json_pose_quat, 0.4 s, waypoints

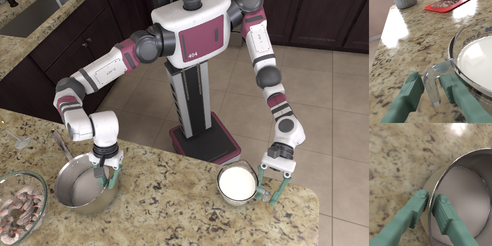R 409 -503 83, 27 -39 -88, -61 -78 16, 8. L 665 -106 65, 57 -75 -33, -80 -60 0, 20. Camera 788 -326 739, -57 16 -81, 43 89 -13
{"right": {"position": [0.409, -0.503, 0.083], "rotation": [0.149, 0.922, -0.300, 0.196], "gripper": 0.008}, "left": {"position": [0.665, -0.106, 0.065], "rotation": [0.258, 0.731, -0.363, 0.517], "gripper": 0.020}}

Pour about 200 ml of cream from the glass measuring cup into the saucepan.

{"right": {"position": [0.409, -0.503, 0.084], "gripper": 0.000}, "left": {"gripper": 0.000}}
